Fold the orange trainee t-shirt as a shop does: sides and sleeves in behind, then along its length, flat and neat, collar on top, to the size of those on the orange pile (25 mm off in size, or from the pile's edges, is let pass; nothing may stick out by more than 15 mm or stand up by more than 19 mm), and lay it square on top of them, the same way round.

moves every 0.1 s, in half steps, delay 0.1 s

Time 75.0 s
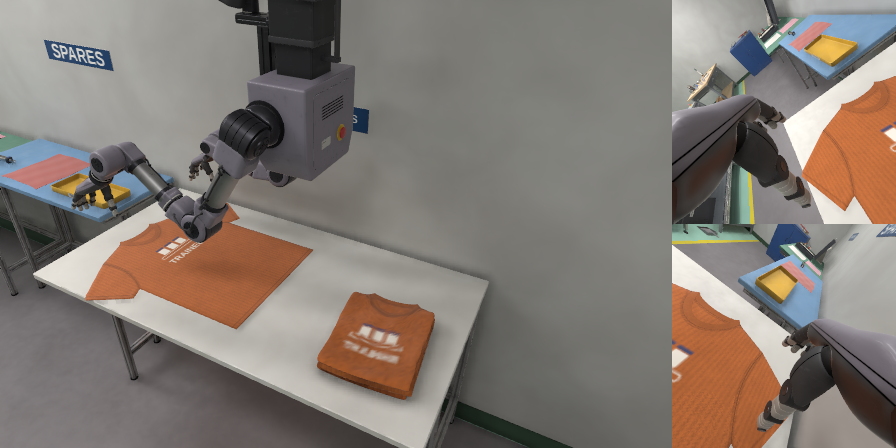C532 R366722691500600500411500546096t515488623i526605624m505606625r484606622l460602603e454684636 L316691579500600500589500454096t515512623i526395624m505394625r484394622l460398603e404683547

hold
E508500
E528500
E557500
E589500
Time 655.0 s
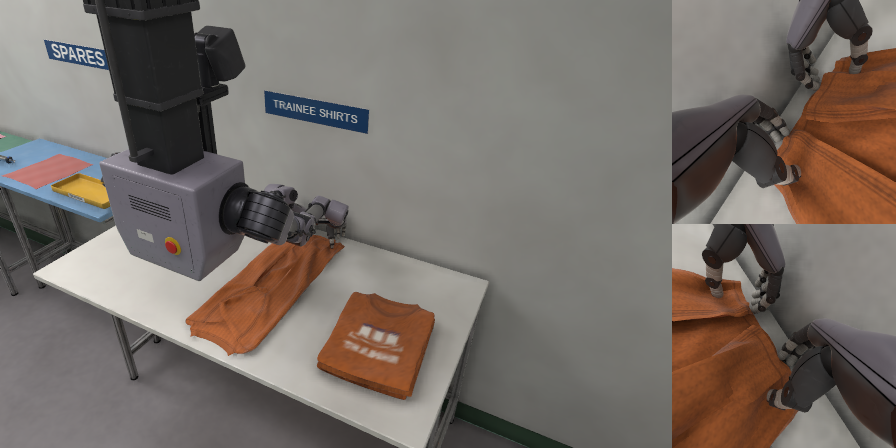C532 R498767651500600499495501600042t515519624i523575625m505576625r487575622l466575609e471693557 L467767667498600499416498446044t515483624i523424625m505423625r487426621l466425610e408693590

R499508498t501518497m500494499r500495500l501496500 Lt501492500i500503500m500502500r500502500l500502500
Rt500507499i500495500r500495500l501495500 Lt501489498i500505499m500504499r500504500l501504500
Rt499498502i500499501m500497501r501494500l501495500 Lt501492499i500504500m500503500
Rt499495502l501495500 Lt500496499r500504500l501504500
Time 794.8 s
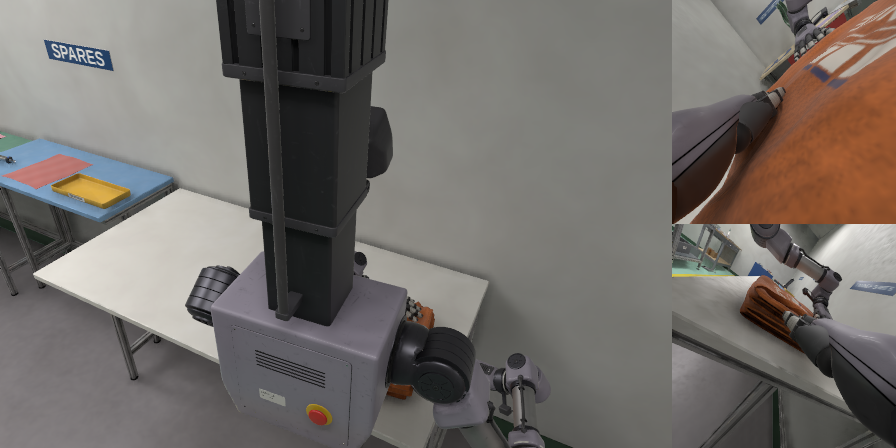C532 R586768473469592523427461556029t555604574i530643597m505653602r480645597l456622585e591725375 L544765534527596492409528530029t555396575i530357597m505347602r480355598l456378585e480720474

R486500501
R487502501
R487502501
R488500503 Li498511512
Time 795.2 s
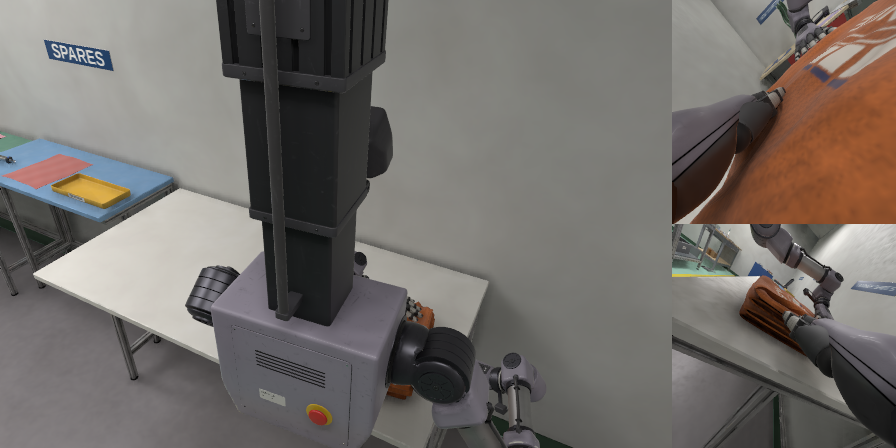C532 R583768473469592523427461556029t555604574i530643597m505653602r480645597l456622585e589727376 L544765534527596492409528530029t555396575i530357597m505347602r480355598l456378585e480720474

R487500501
R487500501
R487500501
R487500501 Li498512511r500502501
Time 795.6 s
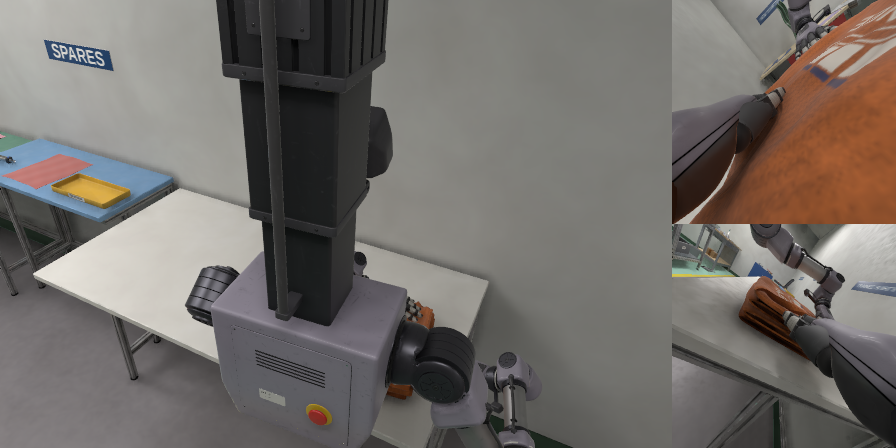C532 R581768474469592523427461556029t555604574i530643597m505653602r480645597l456622585e587728376 L544765534527596492409528530029t555396575i530357597m505347602r480355597l456378585e479720475

R487500501
R492502501 Li498511510
R496502500
Lr500501502
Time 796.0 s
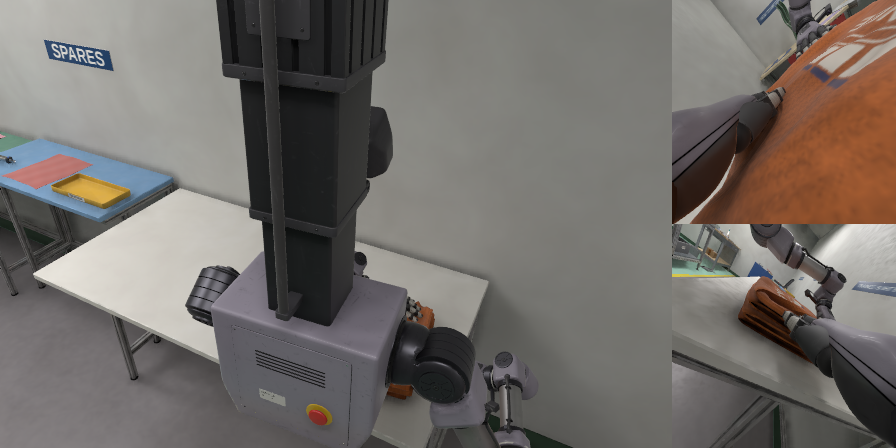C532 R579768475468592523427461556029t555604574i530643597m505653602r480645597l456622585e586729377 L544765534527596492409528530029t555396575i530357597m505347602r480356597l456378585e480720475

hold
hold
hold
R505500496 L494504496503500512500
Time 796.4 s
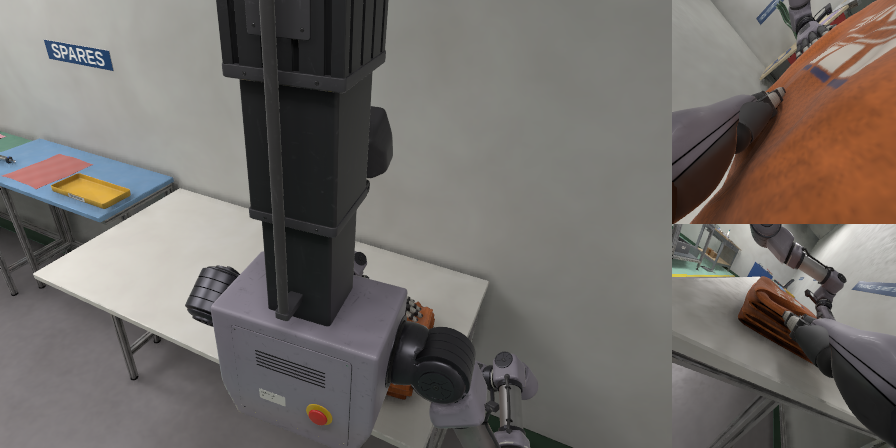C532 R579768475468592523427461556029t555604574i530643597m505653602r480645597l456622585e586729377 L544765534527596492409528530029t555396575i530357597m505347602r480355597l456378585e480720475

R512500493 L494492496503500514500
R516500492 L494484496503500514500
R512500493 L492480497503500512500r500499500
R510500494 L488476496502500510500i499505505m500502502r500499499
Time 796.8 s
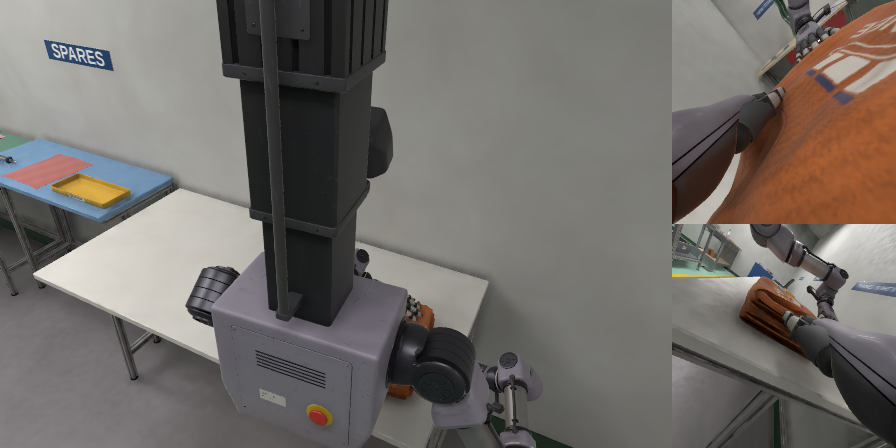C532 R582768473468592523427461556029t555604574i530643597m505653602r480645597l456622585e589727376 L544761534522597493407523530024t555396575i529363604m505351607r480356599l456378585e482720473

R513498495 L483476496501500508500i499502502m500500499
R514496497 L472478494501496502500i500499499m500496496
R513492499 L458478493500490496500i500496496m500495495
R509490501 L446480489500486494500i501493493m500496496
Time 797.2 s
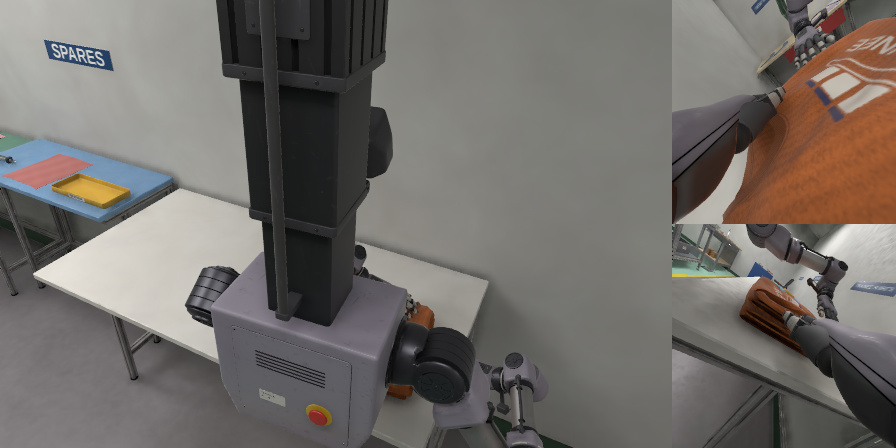C532 R585767472468592523427461556029t555604574i530643597m505653602r480645597l456622585e592725375 L537756532521598495406522526025t555396575i529364604m505348604r480356598l456378585e479723470

R509490501 L443482486497488493500i501493493
R512488502 L441484487496488491500
R512488502 L440484489499488492500
R510488503 L439482488499486492500i500499499
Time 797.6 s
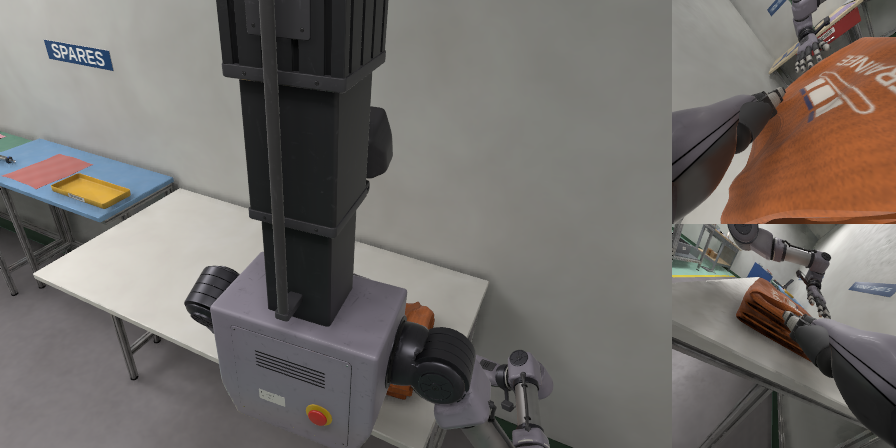C532 R587764473468592523427461556029t555604574i530643597m505653602r480645597l456622585e595723375 L525752530527596496405528517029t555396575i530357598m505347602r480356598l456378585e468730464

R510488503 L443484486497488493500
L467492492498494494500
L491498499
hold
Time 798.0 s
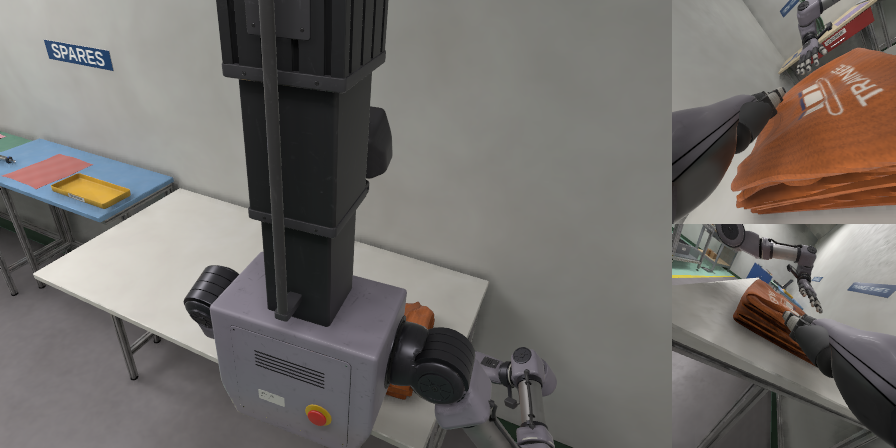C532 R588763473468592523427461556029t555604574i530643597m505653602r480645597l456622585e596722375 L517749528531595497406532511029t555396575i530357597m505347602r480356598l456378585e459734461

R502500499 L500500500
R501498502 L497500497500498500500
R499486520 L490504491499496498500
R500472539499498498500 L485506484500494494500
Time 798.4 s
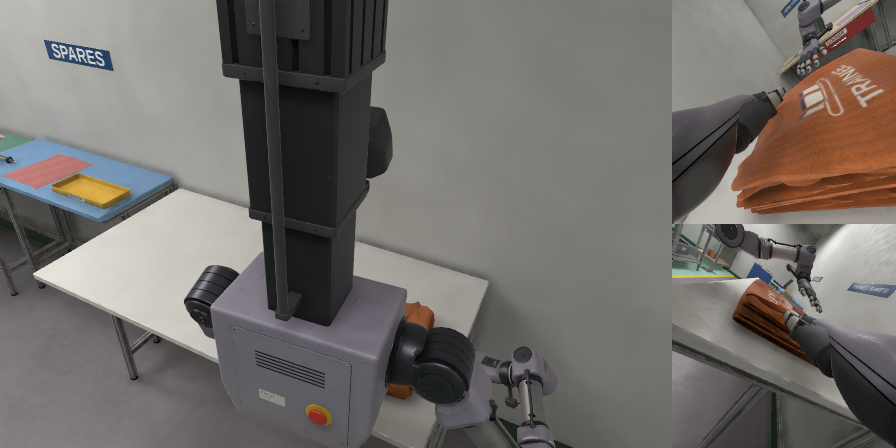C532 R589761475468592523427461556029t555604574i530643597m505653602r480645597l456622585e596723377 L517750527532595497406532510029t555396575i530357597m505347602r480356598l456378585e458734460

R500464549499496496500 L480506482500492494500
R498462550499496496500 L479506478500492494500
R496466551499496496500 L480506478500492494500
R490470551499496496500 L482506477500492494500
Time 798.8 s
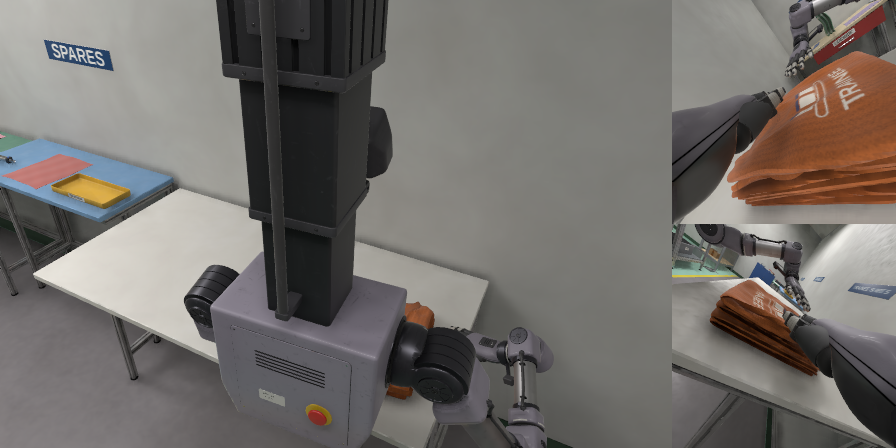C532 R589754485470593521424463554029t555604574i530643597m505653602r480645597l456622585e593726390 L512751523537593499407537504029t555396575i530357597m505347602r480356598l456378585e451737454

R480474558499494496500 L481506480500492494500
R469480564497494497500 L479506480499492492500
R462486567497494497500 L479506478499492492500
R457488566498494494500 L481506480500492494500
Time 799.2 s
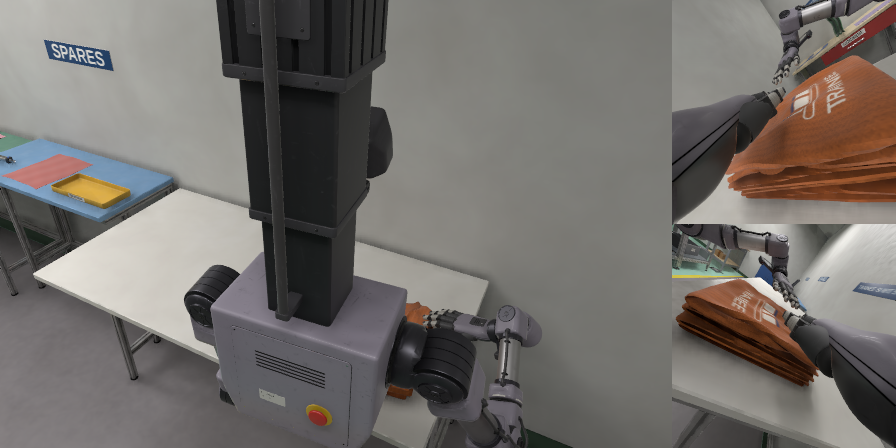C532 R583750498471594518421466551029t555604574i530643597m505653602r480645597l456622585e585729408 L508752518541591501409541498029t555396575i530357597m505347602r480356598l456378585e443739446

R457488566498494494500 L483506479500492494500
R456490567498494494500 L484506482500494494500
R455492565498494494500 L489506487499496496500
R452494562498492494500 L494506490499498498500
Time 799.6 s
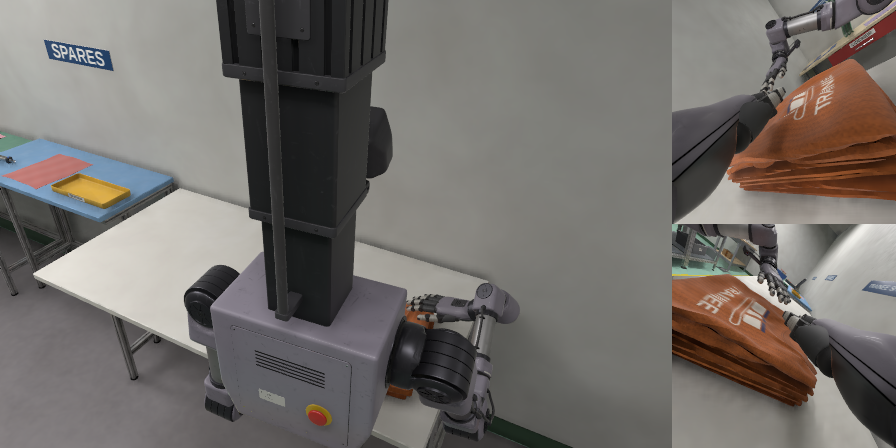C532 R573748513474595515418470548029t555604574i530643597m505653602r480645597l456622585e572728427 L505753515545589503411545494029t555396575i530357597m505347602r480356598l456378585e437740441

R447498556498494494500 L497508493
R438504550498496494500 L498508494
R435508547499496496500 L498508494499498498500
R435510543499496496500 L499506496
